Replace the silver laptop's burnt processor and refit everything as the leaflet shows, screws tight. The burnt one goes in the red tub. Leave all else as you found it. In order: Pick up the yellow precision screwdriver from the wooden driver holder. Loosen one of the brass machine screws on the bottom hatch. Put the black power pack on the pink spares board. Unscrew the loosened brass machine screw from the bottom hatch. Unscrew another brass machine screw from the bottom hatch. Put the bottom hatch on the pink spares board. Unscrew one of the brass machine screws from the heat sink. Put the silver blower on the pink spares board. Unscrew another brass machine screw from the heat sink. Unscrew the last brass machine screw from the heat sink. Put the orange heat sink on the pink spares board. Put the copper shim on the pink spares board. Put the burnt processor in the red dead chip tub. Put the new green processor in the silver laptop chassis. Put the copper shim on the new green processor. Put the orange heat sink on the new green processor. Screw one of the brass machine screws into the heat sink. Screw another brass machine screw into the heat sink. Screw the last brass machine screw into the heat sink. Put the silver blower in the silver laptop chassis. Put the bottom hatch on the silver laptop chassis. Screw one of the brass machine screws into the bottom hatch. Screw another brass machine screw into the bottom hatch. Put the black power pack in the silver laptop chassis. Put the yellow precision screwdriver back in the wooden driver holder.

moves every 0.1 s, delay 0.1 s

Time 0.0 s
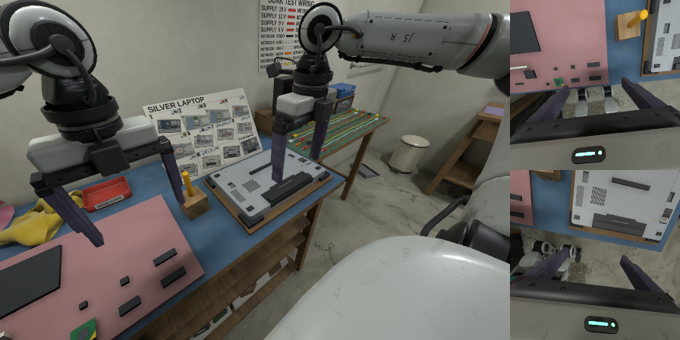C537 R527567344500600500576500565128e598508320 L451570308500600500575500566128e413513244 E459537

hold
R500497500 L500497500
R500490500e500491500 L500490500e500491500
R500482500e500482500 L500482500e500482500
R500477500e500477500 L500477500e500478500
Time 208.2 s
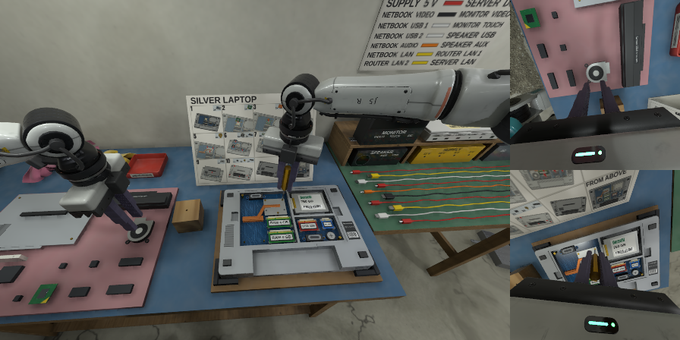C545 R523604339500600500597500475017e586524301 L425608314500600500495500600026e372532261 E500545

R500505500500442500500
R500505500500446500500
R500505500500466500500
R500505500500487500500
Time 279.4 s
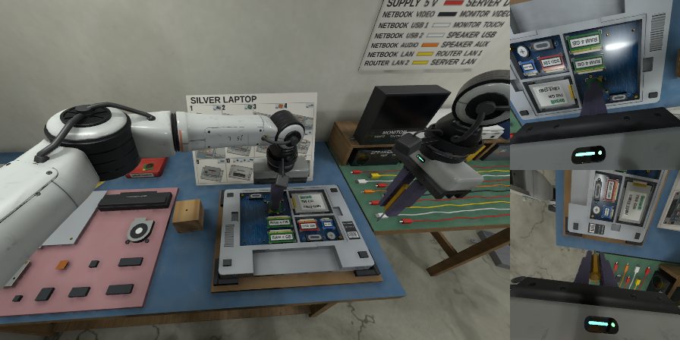C545 R581595315500600500494500600017e631519259 L517620333500600500400500495000e449539305 E500545

L500508500
L500510500
L499512500
L499513500
hold
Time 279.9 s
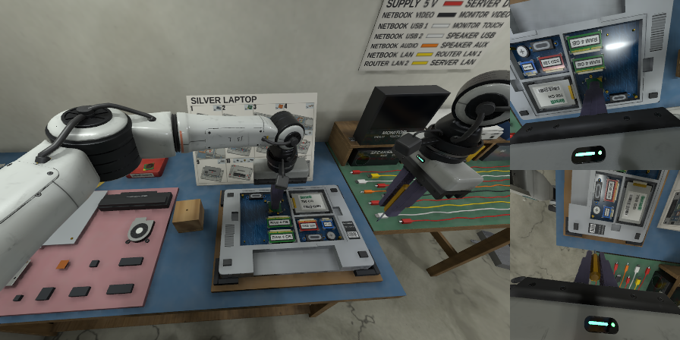C545 R581595315500600500494500600017e631520260 L517620334500600501400500495000e449539305 E500545

hold
L500507500
L500500500
L500495500
L500487500
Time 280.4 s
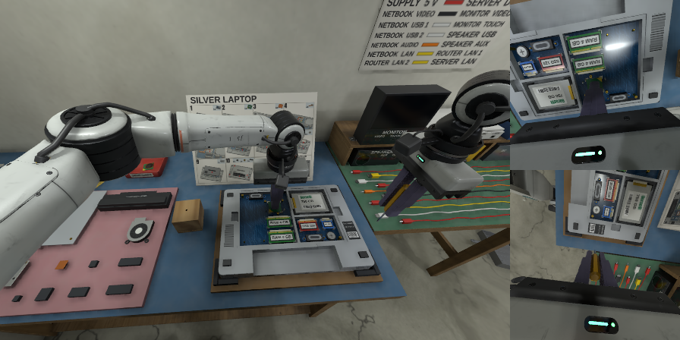C545 R581595315500600500494500600017e631519259 L517619333500600500400500496000e449539305 E500545

L499477500
L495472499500500500532
L481478494
L466487490
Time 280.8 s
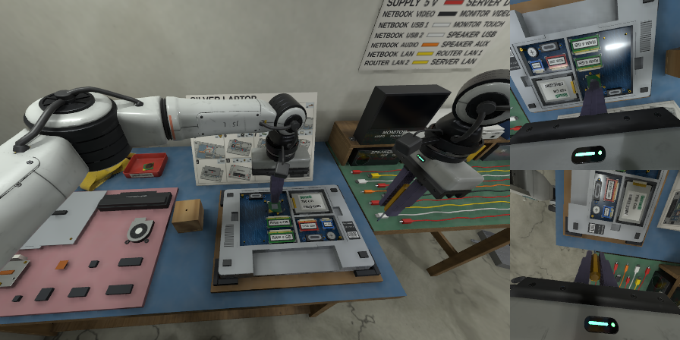C545 R581595315500600500494500600017e631519259 L515610333500600501400500496000e447534305 E500545

L452495486
L444499483
L440500482
L439500482
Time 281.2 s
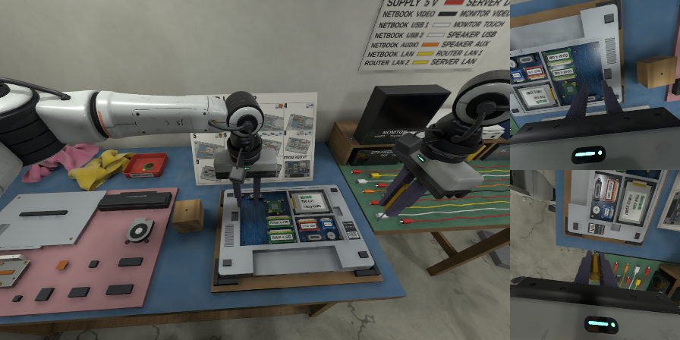C545 R581595315499600500494500600017e631519259 L494608326500600501400500496032e426531303 E500545

L439501481
L439501481e445497471
L439501482e449498467
L440501482e451501462
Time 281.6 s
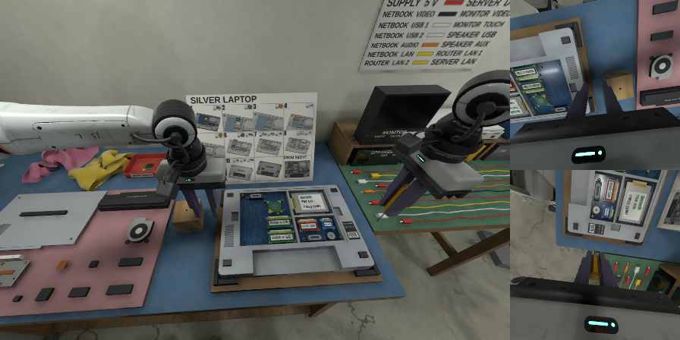C545 R581595315499600500494500600017e631520259 L471608319500600501400500495032e401530293 E500545

L440501481e454502457
L439500482e459503453
L439500482499499501500e463505449
L439501482e467505445
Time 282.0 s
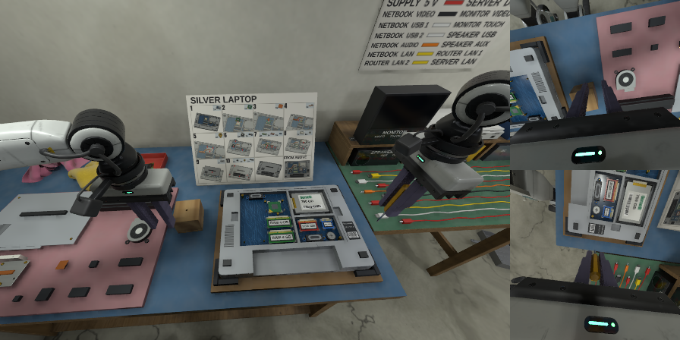C545 R581595315500600500494500600017e631520259 L445608311500600501400500495032e380531274 E500545

L440501482
L440500482
L440500482
L440500482
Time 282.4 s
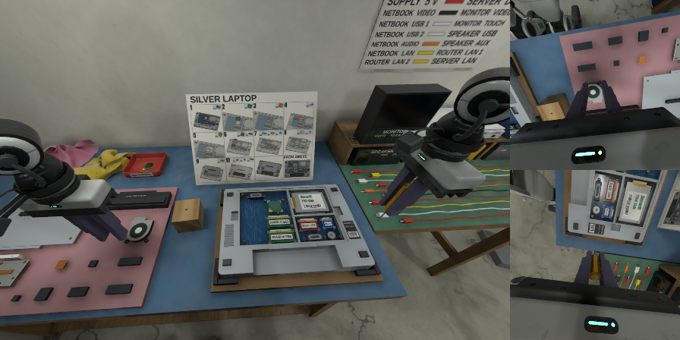C545 R581595315500600500494500600017e631519259 L415607302500600500400500495032e367534248 E500545

L441500482
L443501483
L452503486
L465507489
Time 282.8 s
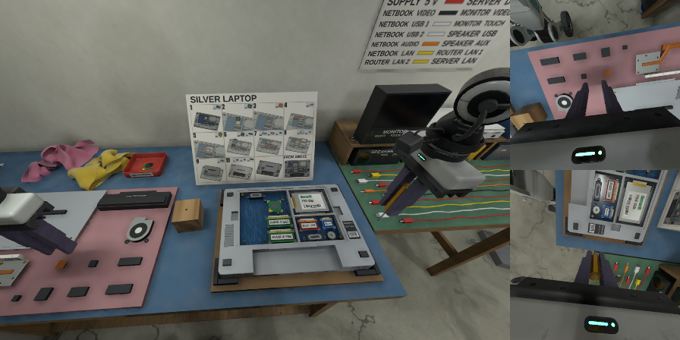C545 R581595315500600500494500600017e631519259 L390607295500600500400500495032e364539226 E500545

L481514494
L493519498
L498513500
hold
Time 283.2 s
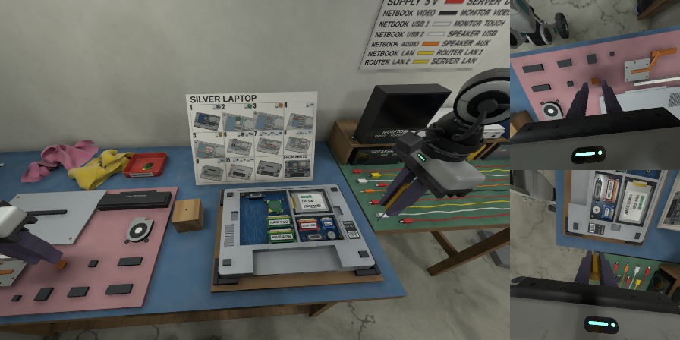C545 R581595315500600500494500600017e631519259 L383614292500600500400500495032e365539220 E500545

hold
hold
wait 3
Re500495501 L500509500500499500494e500494502
L501517501500498500500
